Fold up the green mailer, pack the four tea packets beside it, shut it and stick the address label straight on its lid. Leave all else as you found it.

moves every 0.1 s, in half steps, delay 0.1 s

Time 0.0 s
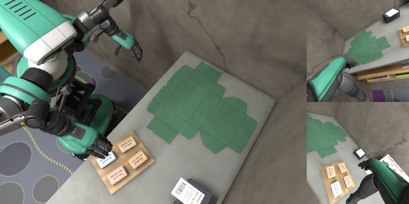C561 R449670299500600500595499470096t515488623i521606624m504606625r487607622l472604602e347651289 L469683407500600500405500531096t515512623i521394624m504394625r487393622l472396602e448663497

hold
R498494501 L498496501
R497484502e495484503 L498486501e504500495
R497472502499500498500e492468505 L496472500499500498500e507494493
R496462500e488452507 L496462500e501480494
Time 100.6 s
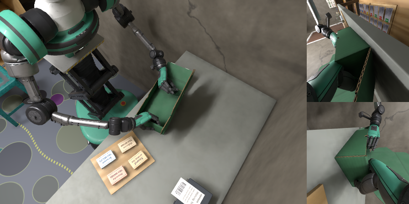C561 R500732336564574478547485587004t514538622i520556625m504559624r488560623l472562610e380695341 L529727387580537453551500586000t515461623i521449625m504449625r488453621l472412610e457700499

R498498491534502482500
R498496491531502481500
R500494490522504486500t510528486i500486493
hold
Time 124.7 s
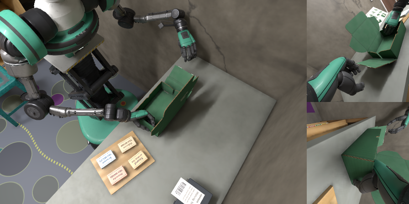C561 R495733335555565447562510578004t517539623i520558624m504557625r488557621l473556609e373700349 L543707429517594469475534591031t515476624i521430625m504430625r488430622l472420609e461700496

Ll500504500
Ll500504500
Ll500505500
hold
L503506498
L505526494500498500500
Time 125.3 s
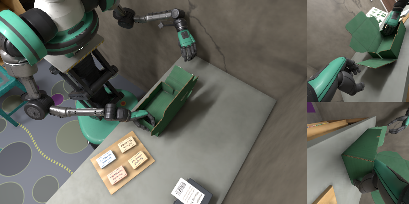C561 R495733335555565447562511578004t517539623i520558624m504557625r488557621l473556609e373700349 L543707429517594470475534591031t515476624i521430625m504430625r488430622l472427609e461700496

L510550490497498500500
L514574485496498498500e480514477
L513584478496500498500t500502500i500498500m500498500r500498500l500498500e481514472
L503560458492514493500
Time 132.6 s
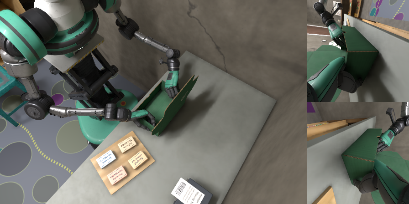C561 R495733336556564448561510578004t517539623i520558624m504557625r488557621l473556609e373700349 L533733384553575459560501580011t515463622i521436625m504436624r487437621l472436610e465703477

Lt504471486i499516494m500508497r501504499
Li499517494r500503499
L502502499498500501500l500501500
L500502497494500505500t504474487m501507498r500503499
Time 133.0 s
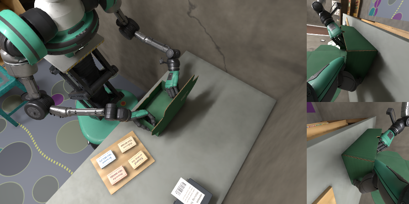C561 R495733336556564448561511578004t517539623i520558624m504557625r488557621l473556609e373700349 L533733384553575460560500580004t515459622i520440624m504439623r488439621l473438610e466703478

L502500499484500512500t504476488i500513495m501506498l500502500
L503496500476502518500t503481491i500510497m500504499r500502500
L504496499470502520500t504477489i500511496m500505498l500503499
L506494501468502521500t505473486i499511496r500504499
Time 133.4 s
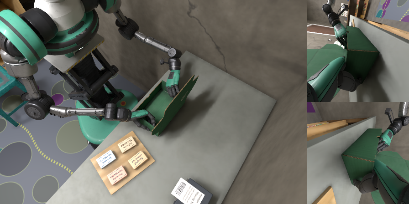C561 R495733336556564447562511578004t517539623i520558624m504557625r488557621l473556609e373700349 L533732384546574452559515579004t515460622i521442624m504440624r488438621l473437610e465703477

L507492502468502521500t505470484
L507490502469500519500r500506498
L507492502477498513500i500508497
Lt507469484i500507497l497510498
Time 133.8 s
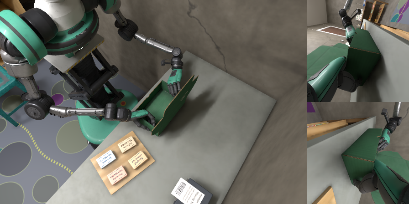C561 R495733336556564447562511578004t517539623i520558624m504557625r488557621l473556609e373700349 L533732384535571439556537575005t514462623i520444623m504440624r488436622l474430610e464704476

L507490500m500504498l497510498
Lt508469484
Ll496510498
hold
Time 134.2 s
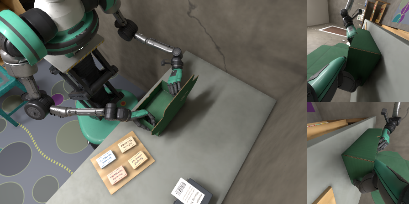C561 R495733336556564447562511578004t517539623i520558624m504557625r488557621l473556609e373700349 L533732384535571439555537575005t513462623i521444623m504440624r487436622l474430610e464704476

Lt509468483l496509499
hold
L507492500490500500500t509471486i500505498m500503499l495506499
L504494499497500492500t509476489i500502499m500502499l495507499
L503496498506500485500t509480492i499500500m500501500r501507497
L500500497513498480500t508482493i499499500l495506499
L501502494515498476500t506485495m500501500r500506498l496507499
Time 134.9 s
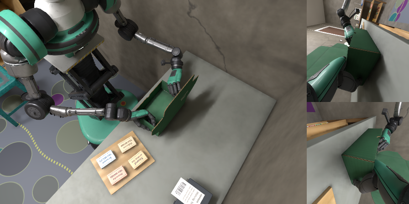C561 R495733336556564447562511578004t517539623i520558624m504557625r488557621l473556609e373700349 L533732384539572442558530576006t516461622i521442624m504439625r488436622l473431610e464703477

L498506494514498475500t504488495r500505498
L495506494514496475500t503489496
L495508494511496474500t502490496m500502499l499504500
L494510495505498474500t500490496i500504499l500503500
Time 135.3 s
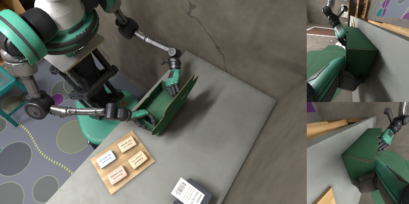C561 R495733336556564447562511578004t517539623i520558624m504557625r488557621l473556609e373700349 L534732384551571451561510579006t519460623i520439624m504438625r488437622l471435609e464703479

L495512496502500473500m500502499r500502499l502502500
L493514498501500474500t498490496l502502500e469510509
L493514498498500481500i500503499
Lt496490497r500499501
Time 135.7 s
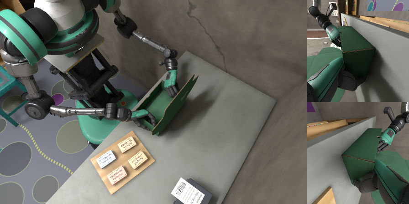C561 R495733336556564447562511578004t517539623i520558624m504557625r488557621l473556609e373700349 L534731384562564455561497579006t521460623i521440624m504439625r488440620l472439609e462704480

hold
L496516498497500492500
Lt495490496r500501500
hold
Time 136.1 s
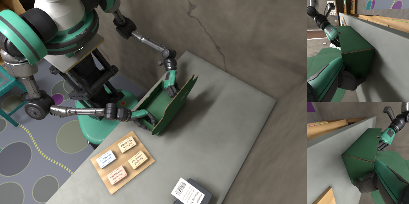C561 R495733336556564447562511578004t517539623i520558624m504557625r488557621l473556609e373700349 L534731384563563456560496580005t521460623i521439624m504439625r488439621l472440609e461704480

Lt495491496
L496520498m500501500
L496526498t495491496
L496532498t497493497i500504499m500502499
L496534498
L497534500
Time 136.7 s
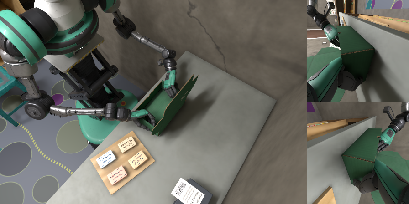C561 R495733336556564447562511578004t517539623i520558624m504557625r488557621l473556609e373700349 L534731384563564456560496580006t518460623i521440624m504439625r488440621l472440609e461704480

L497536500
L499536498
L499538498
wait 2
L499536498
hold
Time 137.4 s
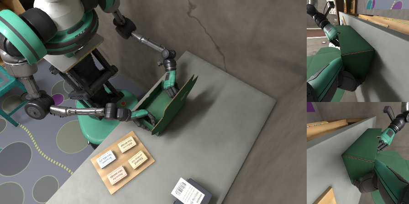C561 R495733336556564447562511578004t517539623i520558624m504557625r488557621l473556609e373700349 L533732384563565457559496580006t517461623i521440624m504440624r488440621l472440609e461704480

hold
Le490500517
Le504492532
Le514488542
Le517486542
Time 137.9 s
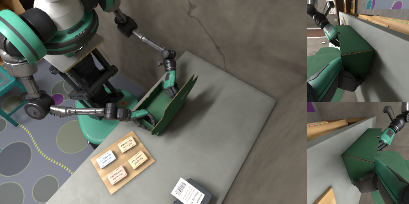C561 R495733336556564447562511578004t517539623i520558624m504557625r488557621l473556609e373700349 L533732384563565457559496580006t517461623i521440624m504440624r488440621l472440609e463703482

hold
hold
hold
R499520498t501524489i500491496m500492496l500501500 L500534500496504491500t500483494i500508498m500503499r500502500l500501500
R499516498t501516494i500494498m500495498r500499500 L500530500t501475489i500512496m500505498r500503499
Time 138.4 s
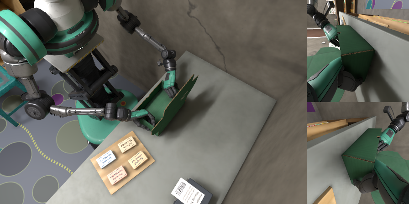C561 R495733336556564447562511578004t517539623i520558624m504557625r488557621l473556609e373700349 L533732384563565457559496580006t517461623i521440624m504440624r488440621l472440609e467701486

R499514498t500506498i500498499m500498499l500501500 L500524500497504492500t501480492i500509497m500504499
R499512498t500499500i500501500m501500500r500501500 L500520500495502494500t500487495i500506498m500502499r500501500
R500510497t500499500i500501500m500501500r500501500l500501500 L499518498495502494500t500496499i500502500m500501500r500500501
R500508497499500498500 L500514500496502495500t500501500i499500500m500500499
